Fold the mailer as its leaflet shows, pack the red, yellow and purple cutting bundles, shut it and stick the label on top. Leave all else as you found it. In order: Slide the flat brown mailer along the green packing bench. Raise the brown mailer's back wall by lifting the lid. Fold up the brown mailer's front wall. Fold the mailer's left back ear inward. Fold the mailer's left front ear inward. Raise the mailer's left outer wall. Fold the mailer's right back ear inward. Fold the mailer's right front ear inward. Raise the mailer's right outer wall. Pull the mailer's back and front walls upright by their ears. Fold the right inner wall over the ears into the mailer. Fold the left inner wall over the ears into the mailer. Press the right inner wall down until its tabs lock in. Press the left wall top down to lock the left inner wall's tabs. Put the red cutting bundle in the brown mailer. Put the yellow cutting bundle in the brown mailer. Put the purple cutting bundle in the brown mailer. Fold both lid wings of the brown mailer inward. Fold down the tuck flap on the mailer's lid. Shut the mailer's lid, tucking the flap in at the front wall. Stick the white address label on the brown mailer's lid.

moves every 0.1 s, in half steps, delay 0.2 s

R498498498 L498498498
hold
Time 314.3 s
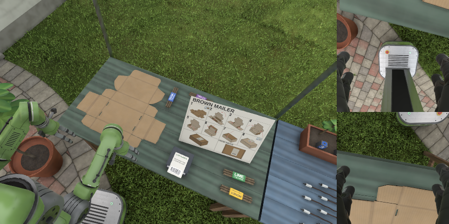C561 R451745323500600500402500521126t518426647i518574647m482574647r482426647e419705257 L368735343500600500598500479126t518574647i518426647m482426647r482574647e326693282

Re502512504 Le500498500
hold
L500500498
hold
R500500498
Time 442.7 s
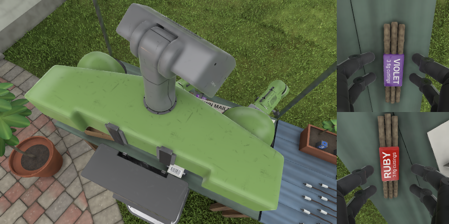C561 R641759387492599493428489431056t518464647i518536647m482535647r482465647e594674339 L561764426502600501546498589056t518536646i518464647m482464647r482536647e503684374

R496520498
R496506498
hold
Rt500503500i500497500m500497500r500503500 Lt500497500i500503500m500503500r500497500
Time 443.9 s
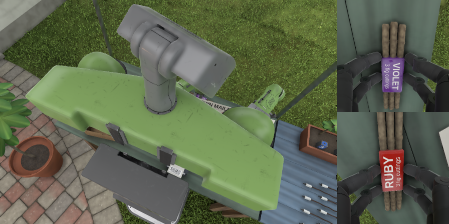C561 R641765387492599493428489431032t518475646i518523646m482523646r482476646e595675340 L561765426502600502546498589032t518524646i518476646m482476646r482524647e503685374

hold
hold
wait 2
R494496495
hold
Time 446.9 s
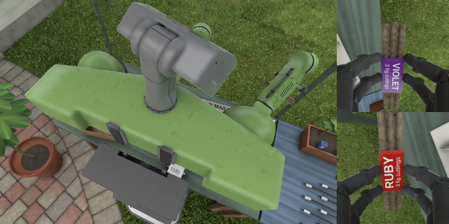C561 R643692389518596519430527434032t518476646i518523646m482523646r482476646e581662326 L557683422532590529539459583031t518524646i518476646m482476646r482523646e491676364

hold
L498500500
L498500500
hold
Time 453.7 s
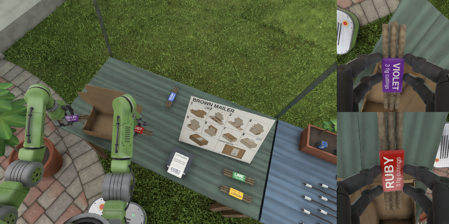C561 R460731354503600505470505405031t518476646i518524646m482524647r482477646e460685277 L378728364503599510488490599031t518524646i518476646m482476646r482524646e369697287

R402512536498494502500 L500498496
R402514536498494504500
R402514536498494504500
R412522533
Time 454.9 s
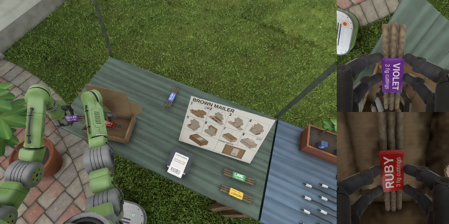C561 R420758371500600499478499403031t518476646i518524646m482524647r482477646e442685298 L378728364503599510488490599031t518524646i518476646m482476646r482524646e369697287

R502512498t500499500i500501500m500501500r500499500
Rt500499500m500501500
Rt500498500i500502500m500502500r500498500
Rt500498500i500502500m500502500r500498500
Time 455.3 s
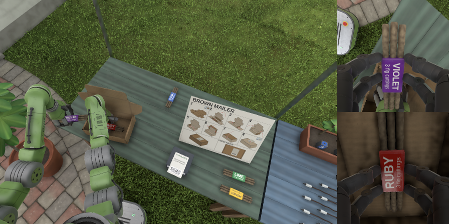C561 R420765371500600500478500403034t518475646i518525647m482525647r482475646e442686298 L378728364503599510488490599031t518524646i518476646m482476646r482524646e369697287

Rt500495500i500506500m500506500r500495500
Ri500507500m500507500r500494500 Le501470494
Ri500507500m500507500r500494500 Le501470494
R502500496i500506500m500506500r500495500 Le501470494
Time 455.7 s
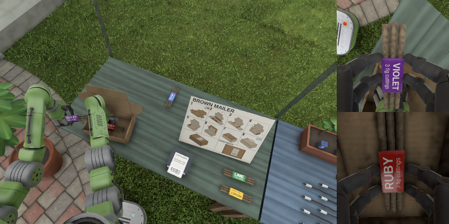C561 R420765371500600500478500403042t518470646i518528646m482529646r482471646e442686298 L378728364503599510488490599031t518524646i518476646m482476646r482524646e369697287

Le501470494
Rm500503501 Le501470494
Rm500501501 Le501470494
Rt500500501i500501501r500499501 Le501470494
Ri500498501m500500501r500501501 Le501470494
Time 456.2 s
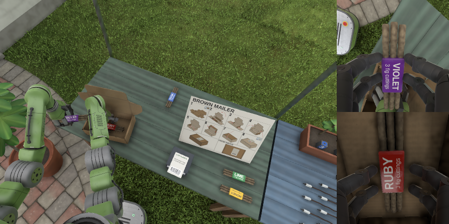C561 R420765371500600500478500403049t518469647i518534647m482533647r482467647e443687298 L378728364503599510488490599031t518524646i518476646m482476646r482524646e369697287

Ri500497500r500502500 Le501470494
Rr500503500 Le501470494
Ri500497500m500499500 L504498498
Rr500501500 L506498501
hold
Rm500498500
L502500498
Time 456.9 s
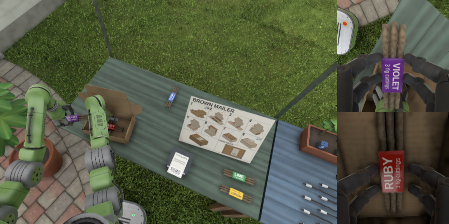C561 R420765371500600500478500403046t518469647i518531647m482533647r482469647e443686298 L379728364503599510488490599031t518524646i518476646m482476646r482524646e369697288

hold
R502494496
R502456496m500497500
R500412498t500499500i500501500m500499500
R502390496
R511394491500504500500m500501500
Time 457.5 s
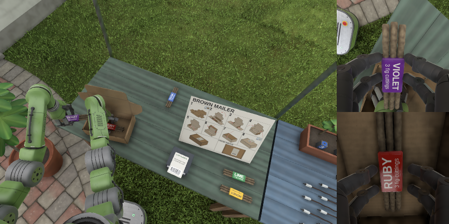C561 R420759371500600500478500403045t518469647i518531647m482531647r482469647e443685297 L379728365503599510488490599031t518524646i518476646m482476646r482524646e370697288

R538422482498518500500
R569452473498532500500m500501500r500499500
R594478468498544500500
R606488465500548500500
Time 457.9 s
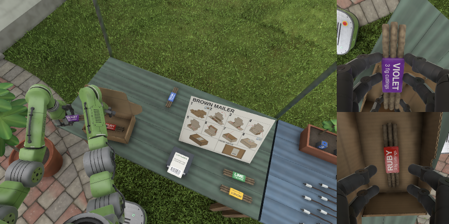C561 R425741368500600500469500405047t518469647i518531647m482531647r482469647e447680292 L379728364503599510488490599031t518524646i518476646m482476646r482524646e370697288

R610494463500550500500
R609494461498550500500t500499500i500501500m500501500r500499500
R607492461498552500500
R606492463498552500500
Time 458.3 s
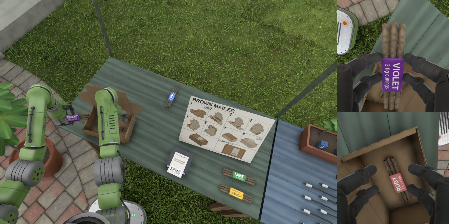C561 R447738362500600501439500421047t518468647i518531647m482531647r482468647e457682283 L379728364503599510488490599031t518524646i518476646m482476646r482524646e369697288

R608494463498550498500
R606494463498550498500t500499500i500501500m500501500
R606494463500550500500
R604494463500550500500
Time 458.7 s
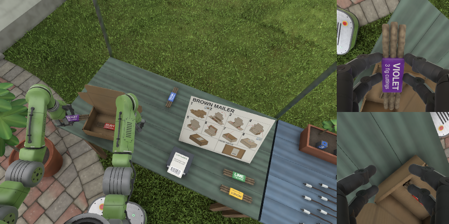C561 R469737354500600500414500449049t518468647i518532647m482532647r482468647e466682276 L379728364503599510488490599031t518524646i518476646m482476646r482524646e369697288

R604494463498550498500e534510485 Le500498502
R604494463498550498500i500501500m500501500r500499500e535510492
R604494463500550498500e535502492
R604494465500550500500e537494492
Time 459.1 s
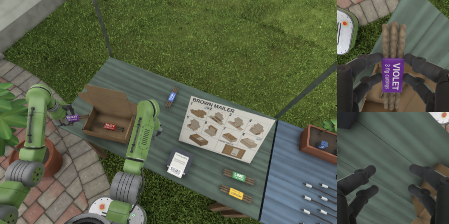C561 R492736347500600500401500484050t518467647i518533647m482533647r482468647e473683272 L379728364503599510488490599031t518524646i518476646m482476646r482524646e369697288

R603496460500550500500
R601496458500550498500t500499500r500499500
R597498454498550498500
R596500450498550498500
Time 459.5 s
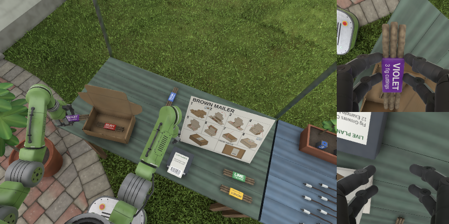C561 R514735339499600500402499521051t518467647i518533647m482533647r482467647e481682270 L379728364503599510488490599031t518524646i518476646m482476646r482524646e369697288

R592504445500552498500
R590506443500552498500t500499500i500501500m500501500r500499500
R589506439500554498500
R587508435500554498500
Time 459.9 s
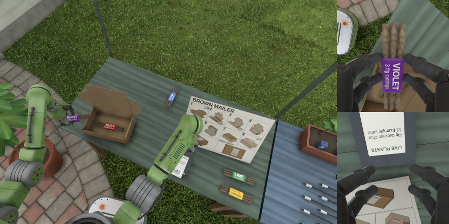C561 R535736329500600500417500556051t518466647i518533647m482533647r482466647e489681267 L379728364503599510488490599031t518524646i518476646m482476646r482524646e369697288

R586510430500554498500
R582514428500554500500i500501500m500501500
R582512428500554500500
R582514428498554498500
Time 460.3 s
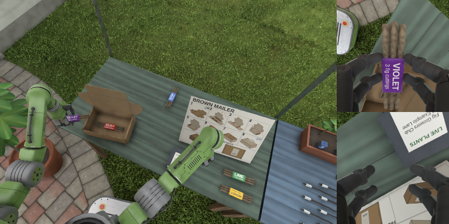C561 R553738315499600500446500584053t518465647i518534647m482534647r482466647e497680263 L379728364503599510488490599031t518524646i518476646m482476646r482524646e369697288

R582514428498554498500
R582514428500554498500t500499500i500501500m500501500r500499500
R582512428500554498500
R580512430500554498500
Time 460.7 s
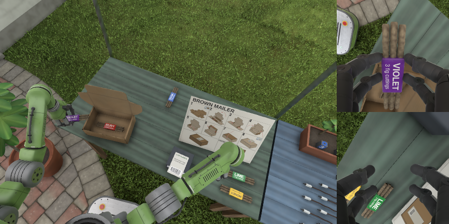C561 R572742300499600500483500599053t518465647i518535647m482535647r482466647e507679260 L379728364503599510488490599031t518524646i518476646m482476646r482524646e369697288

R580512430500554498500
R577516432500552498500t500499500i500501500m500501500r500499500
R560536446498540498500
R538554466498526498500
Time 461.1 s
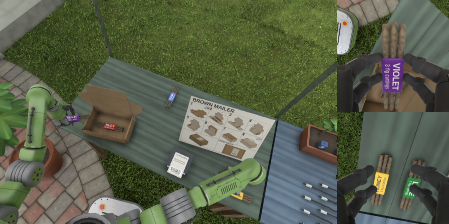C561 R589745285499600500523500597055t518465647i518535647m482535647r482465647e520676256 L379728364503599510488490599031t518524646i518476646m482476646r482524646e369697288

R516542486
R502514496
R496500502500500498500
R494498501500500498500
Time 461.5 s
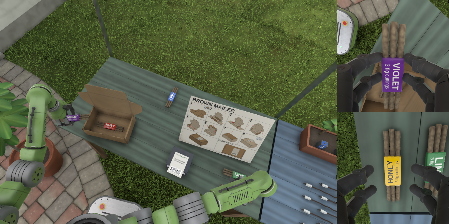C561 R597754278499600500539501592056t518464647i518536647m482536647r482464647e525677255 L380728364502599510488490599031t518524646i518476646m482476646r482524646e369697288

R496498500
hold
hold
hold
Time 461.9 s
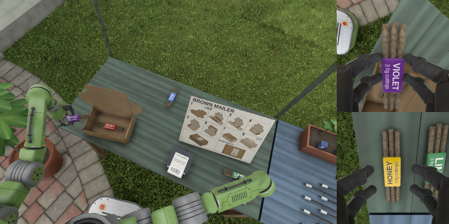C561 R597754279500600500539500592056t518464647i518536647m482536647r482464647e524678255 L379728364503599510488490599031t518524646i518476646m482476646r482524646e369697288

R498496502
R498496502
R498498502
hold
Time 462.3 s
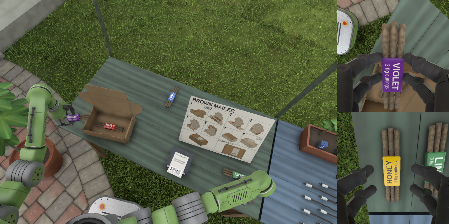C561 R597754279500600500539500592056t518464647i518536647m482536647r482464647e524677255 L379728364502599510488490599031t518524646i518476646m482476646r482524646e369697288

hold
hold
R496522496
R495544493
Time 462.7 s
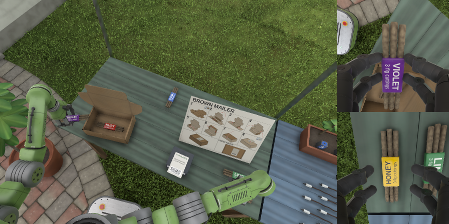C561 R597754279500600500539500592056t518464647i518536647m482536647r482464647e525677255 L379728364502599510488490599031t518524646i518476646m482476646r482524646e369697288

R495554493
R498544498
R498526498
R496508500
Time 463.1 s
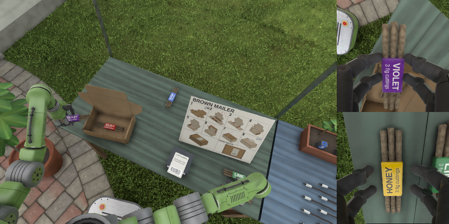C561 R597764279500600500539500592056t518464647i518536647m482536647r482464647e526681255 L379728364503599510488490599031t518524646i518476646m482476646r482524646e369697288

hold
Rt500503500i500497500m500497500r500503500
R498498498t500509500i500492500m500491500r500508500
Rt500512500i500488500m500488500r500512500
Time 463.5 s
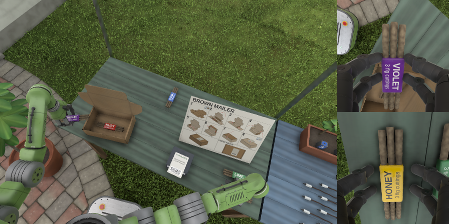C561 R596765279500600500539500592055t518465647i518536647m482535647r482465647e526682256 L379728364503599510488490599031t518524646i518476646m482476646r482524646e369697288

Rt500513500i500488500m500488500r500512500
Rt500502499i500497499m500497499r500502499
Rt500505498i500493498m500493498r500507498
Rt500508497i500488496m500488496r500511496
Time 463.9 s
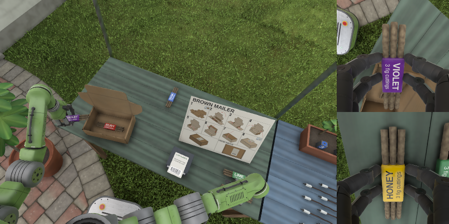C561 R597765279500600500539500592034t518476647i518526647m482525647r482475647e526682256 L379728364502599510488490599031t518524646i518476646m482476646r482524646e369697288

Rt500510497i500487496m500487496r500513496
Rr500512497
Rm500488497
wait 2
R502456518e499496510
R504418539500496500500
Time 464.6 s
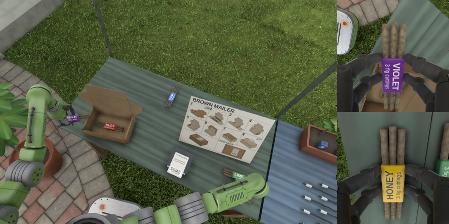C561 R597766279500600500539500592031t518477646i518524646m482524646r482476646e526682256 L379728364502599510488490599031t518524646i518476646m482476646r482524646e369697288

R491408547500486500500e490488521 Le500498502
R469422547500474500500
R444442540500456500500
R424454538500442500500
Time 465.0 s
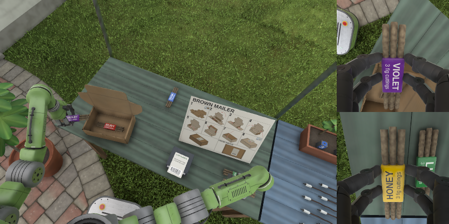C561 R596751286500600500533500595031t518477646i518524646m482524646r482476646e523680259 L379728364502599510488490599031t518524646i518476646m482476646r482524646e369697288

R410464537500434502500
R406466536500430502500
R406468536500430502500
R408470537500430502500
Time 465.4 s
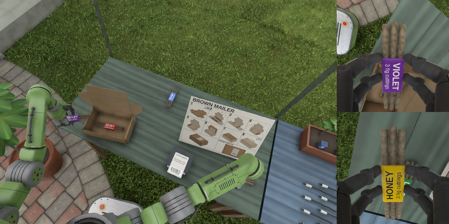C561 R580742295501600500491500600031t518477646i518524646m482524646r482476646e509684260 L379728364502599510488490599031t518524646i518476646m482476646r482524646e369697288

R408472539500432504500
R406474538500434504500
R403478542500438502500
R401484544500442502500
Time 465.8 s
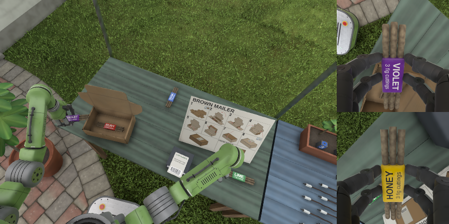C561 R561736303501600500445500583031t518477646i518524646m482524646r482476646e496685259 L379728364502599510488490599031t518524646i518476646m482476646r482524646e370697288

R399490546500446502500
R401494548500450502500
R400498550500452502500
R398498550500454502500
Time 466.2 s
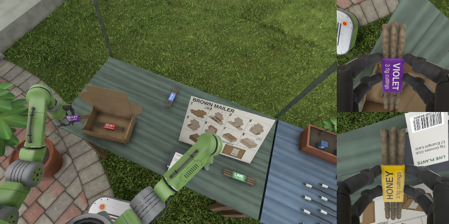C561 R541733313501600500416501554031t518477646i518524646m482524646r482476646e486686259 L379728364502599510488490599031t518524646i518476646m482476646r482524646e370697288

R398500550500456502500
R400498550500456502500
R400500550500456502500
R401500548502456502500
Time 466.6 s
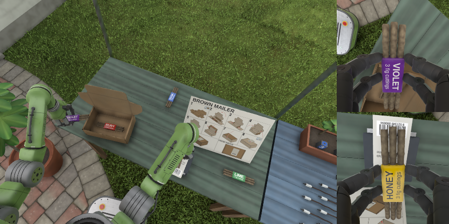C561 R520733324501600500403501523031t518477646i518524646m482524646r482476646e478687261 L379728364502599510488490599031t518524646i518476646m482476646r482524646e370697288

R401500548502456502500
R400498550500456502500
R400498550500454502500
R401500548502454500500
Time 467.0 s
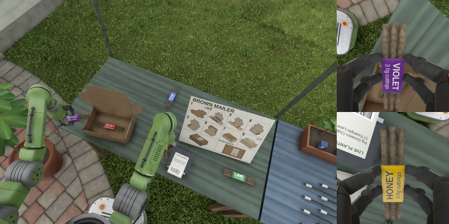C561 R499733334500600500400500491031t518477646i518524646m482524646r482476646e472687265 L379728364503599510488490599031t518524646i518476646m482476646r482524646e370697288

R401502546502454500500
R401504544502452502500
R401504544500450502500
R401504544500448502500
